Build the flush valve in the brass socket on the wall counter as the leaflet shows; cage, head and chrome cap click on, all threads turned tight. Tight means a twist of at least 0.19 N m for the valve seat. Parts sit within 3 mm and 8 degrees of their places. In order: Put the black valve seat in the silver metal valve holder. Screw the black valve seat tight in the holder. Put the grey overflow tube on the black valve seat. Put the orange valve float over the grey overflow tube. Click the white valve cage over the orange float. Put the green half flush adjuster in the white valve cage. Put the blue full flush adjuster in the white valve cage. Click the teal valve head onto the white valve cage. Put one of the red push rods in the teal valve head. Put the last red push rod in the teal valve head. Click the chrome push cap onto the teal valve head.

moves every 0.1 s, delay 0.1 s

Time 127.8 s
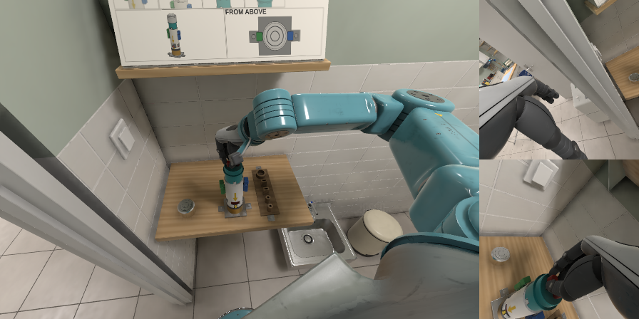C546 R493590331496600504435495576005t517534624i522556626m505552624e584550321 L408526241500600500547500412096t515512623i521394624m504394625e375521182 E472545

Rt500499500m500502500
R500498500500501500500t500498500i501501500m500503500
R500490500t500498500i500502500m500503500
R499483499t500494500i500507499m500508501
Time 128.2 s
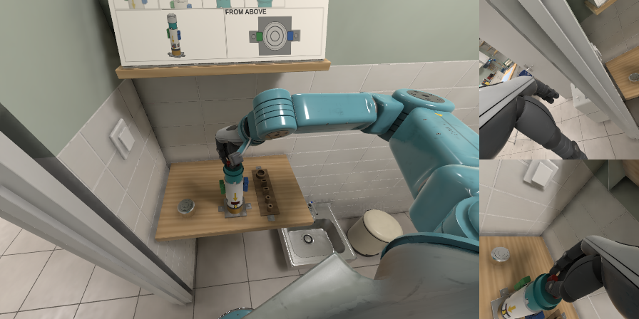C546 R493590331496600504436495576009t516532624i522558626m505553624e584550321 L408526241500600500547500412096t515512623i521394624m504394625e375521182 E472545

R492484496t499489500i500513499m500515501
R483492492499501499500t499485500i499516499m500517501
R473507490t499483500i499518500m500520501
R468521491499501499500t500482500i499518500m500520501
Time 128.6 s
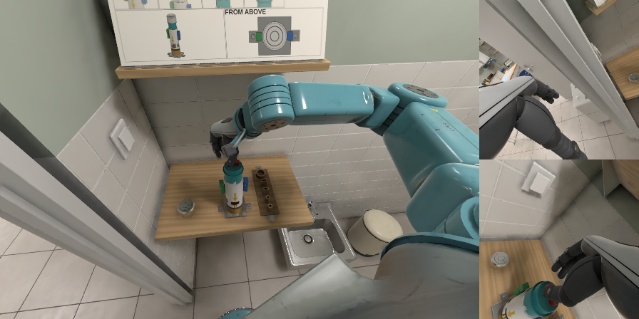C546 R490584329496600503436495577031t516522624i522569625m505567625e579548323 L408526241500600500547500412096t515512623i521394624m504394625e375521182 E472545

R470531494t500481500i500518500m500520500e467514506
R473536498500502500500t500483500i500516500m500518500
R476539500500502500500t500490500
R477540501499501499500t500497500
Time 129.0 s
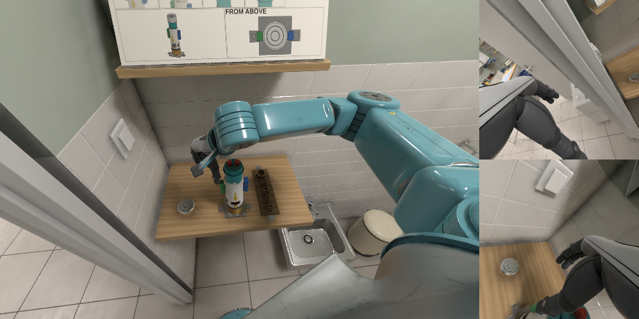C546 R478594326498600502437497578071t515503625i521589626m504588625e565554326 L408526241500600500547500412096t515512623i521394624m504394625e375521182 E472545

R477540502
R477539502500501500500
R476539502500501500500e476518494
R476539502500501500500e475516493
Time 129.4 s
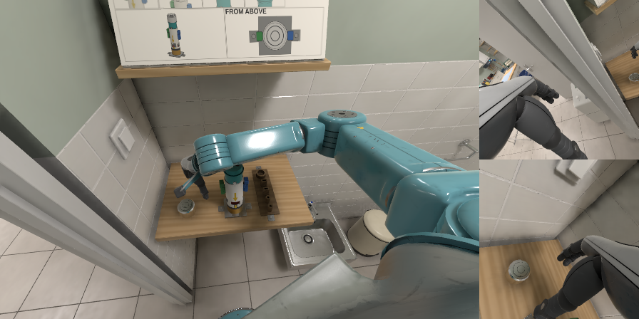C546 R468611327499600501439499579085t515497625i521596626m504597625e554564325 L408526241500600500547500412096t515512623i521394624m504394625e375521182 E472545

R476538502500501500500
R477537502499501500500
R481530503500501500500
R487521502
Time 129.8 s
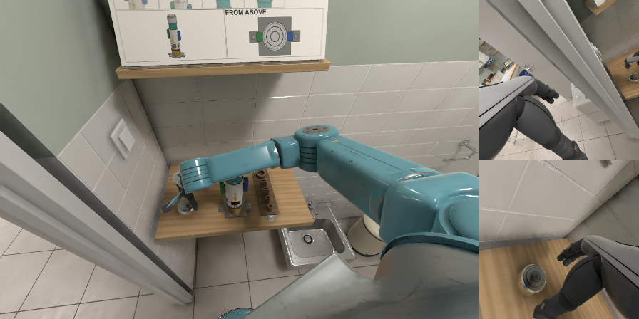C546 R456630328500600500440501580085t515497625i521596626m504597625e543571321 L408526241500600500547500412096t515512623i521394624m504394625e375521182 E472545

R493511501
hold
hold
hold
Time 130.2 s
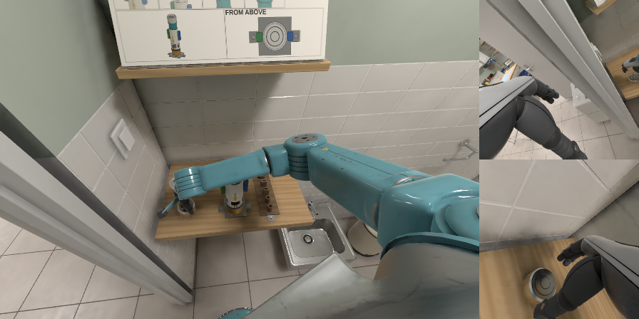C546 R453635329500600500441500580085t515497625i521596626m504597625e539574319 L408526241500600500547500412096t515512623i521394624m504394625e375521182 E472545

R500510500500501500500t500505500i500495500m500495500
R499520500t500511500i500489500m500489500
R499524499t500511500i500489500m500488500
R499520500t500510500i500489500m500488500e497507496
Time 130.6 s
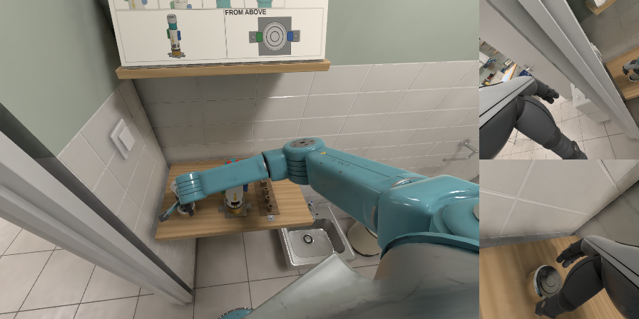C546 R453640329500600500441500581076t515501625i521592626m504592625e539577318 L408526241500600500547500412096t515512623i521394624m504394625e375521182 E472545

R500512500t500510500i500489500m500488500e499503499
R500504500500500501500t500510500i500489500m500489500e500501500
Rt500497500i500501500m500495500
Rt501514499i500492499m500496499
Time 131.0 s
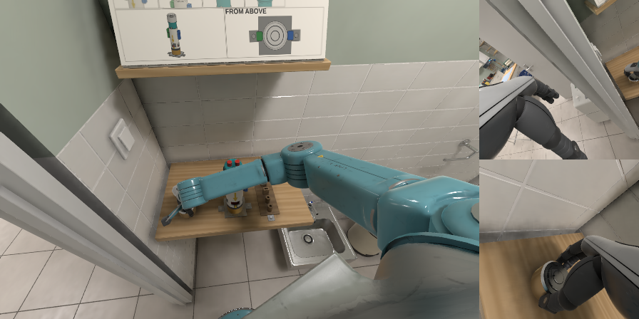C546 R452645328500600500441500581054t515510625i521580626m504579626e538578317 L408526241500600500547500412096t515512623i521394624m504394625e375521182 E472545

Rt502531494i499482496m500492497
Rt503545487i499473493m500487495
Rt503543488m500487496
Rt503544487i499470493m500484496
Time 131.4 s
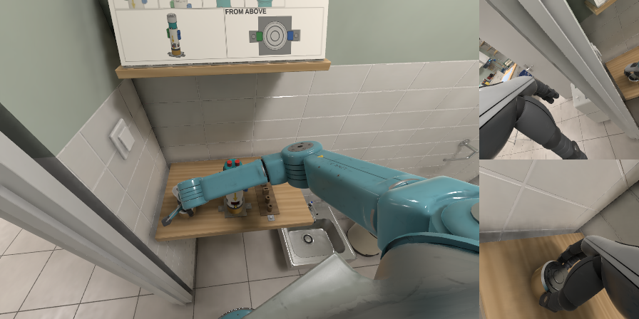C546 R452645328500600500441500581051t515513624i521579625m504578625e538578317 L408526241500600500547500412096t515512623i521394624m504394625e375521182 E472545

hold
Ri499470492
hold
Rt503541488i499472493m501485496
R500498500t503538490i500474494m501486497
R500489500t503537490i500475494
R501477500t502536491m501487497
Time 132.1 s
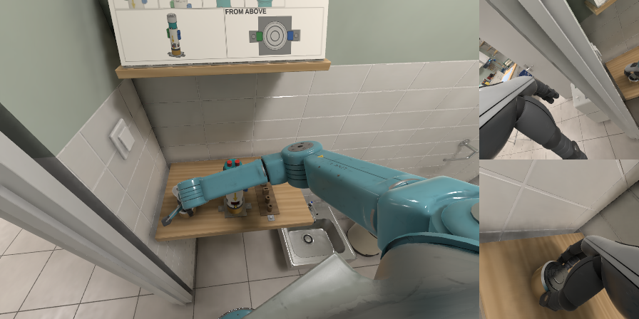C546 R452645328500600500441500581051t515512625i521579625m504578625e538578317 L408526241500600500547500412096t515512623i521394624m504394625e375521182 E472545

R504464501t502535491i499476494
R508455501500498499500i499477495e511477513
R514451501500496499500t502535492e516473514
R518451501500495500500e522473513
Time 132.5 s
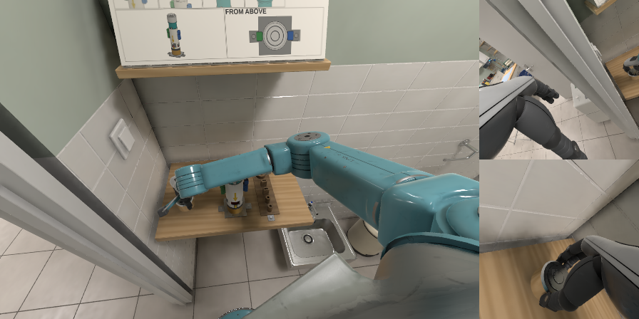C546 R454631329500600500440500580052t515512625i522579625m504578626e541572321 L408526241500600500547500412096t515512623i521394624m504394625e375521182 E472545

R521451501499495500500e524473512
R523451501499494499500e525473510
R523451502500493499500e526473507
R523452502500493500500e526473505
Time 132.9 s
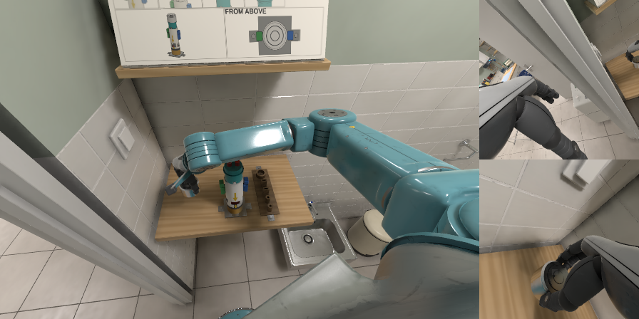C546 R462612329499600500435500576052t515512625i522579625m504578626e552561326 L408526241500600500547500412096t515512623i521394624m504394625e375521182 E472545

R523452501499493500500e526473503
R524453501499493499500t503536491
R527455502499493499500
R532461503500492500500
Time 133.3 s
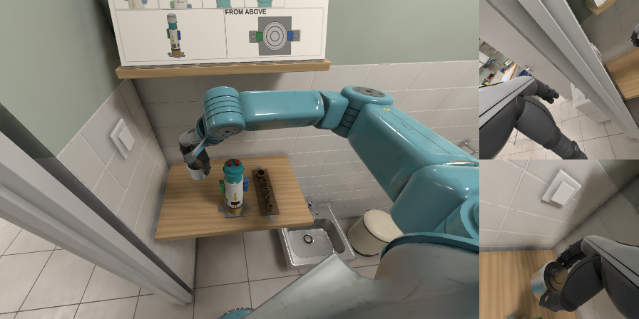C546 R473589329500600500427499568052t515512625i522579625m504578626e563549327 L408526241500600500547500412096t515512623i521394624m504394625e375521182 E472545

R538476503500492500500t504537490i498476494
R542492503499493499500
R536503502499494499500
R525506502500496500500
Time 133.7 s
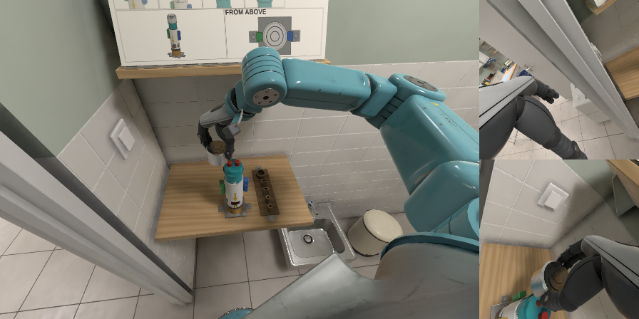C546 R489578330500600500420500559052t515512624i521579625m504578626e580545323 L408526241500600500547500412096t515512623i521394624m504394625e375521182 E472545

R513505501
hold
hold
hold
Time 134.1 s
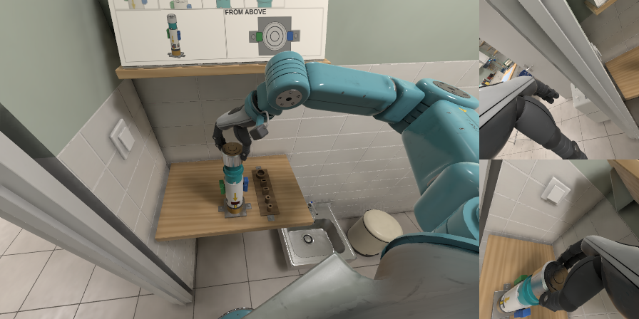C546 R496580331500600500417500556052t516512624i520579625m504578626e588545319 L408526241500600500547500412096t515512623i521394624m504394625e375521182 E472545

R500507502
R501513503500500499500
R501516502t502538490i500475494m501486496
R500517500
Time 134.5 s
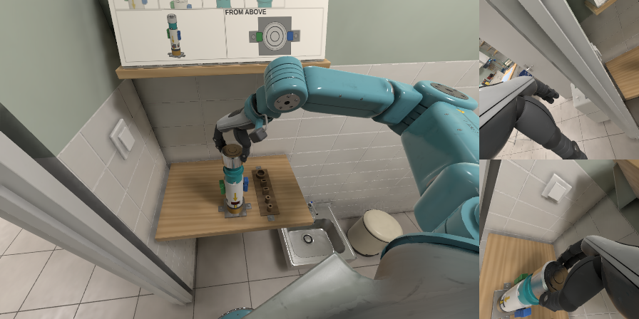C546 R496583331501600500417500556052t516512624i520579625m504578626e588546319 L408526241500600500547500412096t515512623i521394624m504394625e375521182 E472545

R500517500
R500516500
R500515500
R500514500t501537490e502502499
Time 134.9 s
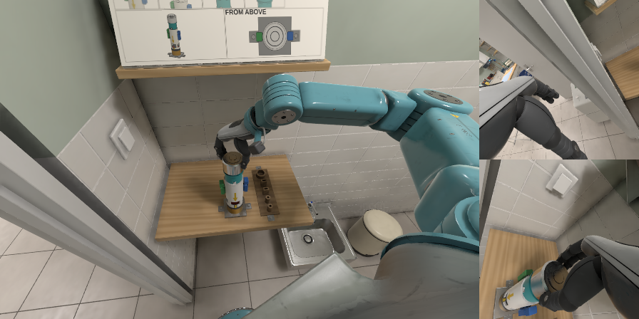C546 R496590332501600500417501556052t516512624i521579625m505578625e589549319 L408526241500600500547500412096t515512623i521394624m504394625e375521182 E472545

R501513500
Rt503540490i499475495m500487497
R501508500t503542489i499474494m500486497
R501504500t503544488i499473494
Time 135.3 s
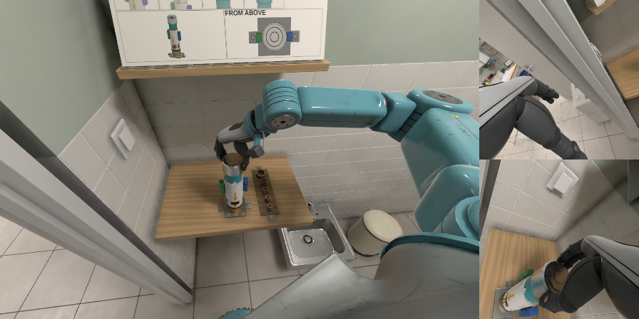C545 R496591332500600501418499557052t515511624i521578625m505577625e589549319 L408526241500600500547500412096t515512623i521394624m504394625e375522182 E472545

R501502500i499473493
R501499500t503543488
hold
Rt503541489i499474494
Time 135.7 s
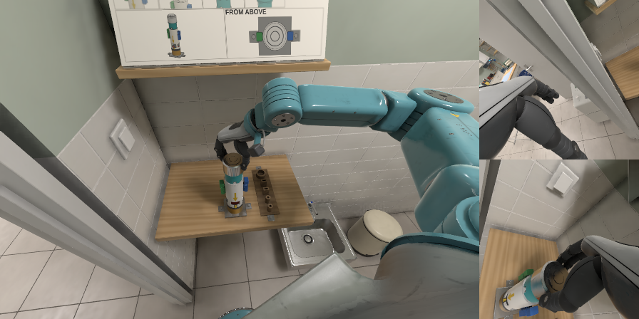C546 R496590331501600500418500557051t515511624i522578625m504577625e589549319 L408526241500600500547500412096t515512623i521394624m504394625e375521182 E472545

Rt503540490i499475494
hold
Rt502538490i499476494m500487496
hold
Rt502537492i499476495
hold
Ri499477495
Rm501488497
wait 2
Rt501519498i499488499m500494499
R500500500500499500500t500499500i500499500m499500500
Ri500501500m500501500
R501499500500499500500t500499500i500501500m500501500
